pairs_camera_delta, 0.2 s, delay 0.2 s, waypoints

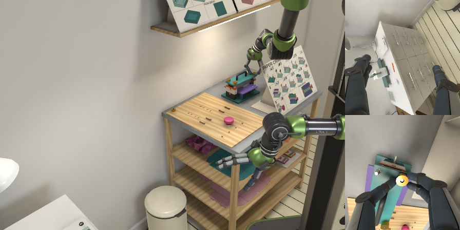R 494 -255 2007, 11 86 50, 88 15 -45, 21, tips 0 -22 145, 12 18 145, -12 16 145. L 214 214 1153, -73 59 35, 69 61 39, 126, tips 0 75 145, 12 -74 147, -12 -74 147. Base. Camera 996, -6 -85 -52

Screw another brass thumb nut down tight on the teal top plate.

R: position x=+0 y=-1 z=+0 rotation rx=-3.2 ry=-49.8 rz=-29.9 grip=-2 thumb thumb_x=+0 thumb_y=+2 thumb_z=+0 index index_x=+0 index_y=-1 index_z=+0 middle middle_x=+0 middle_y=+0 middle_z=+0 | L: position x=+0 y=+0 z=+0 rotation rx=+0.2 ry=+0.1 rz=-0.2 index index_x=+0 index_y=+0 index_z=+0 middle middle_x=+0 middle_y=+0 middle_z=+0 | base forward=+0 left=+0 turn_left=+0.0
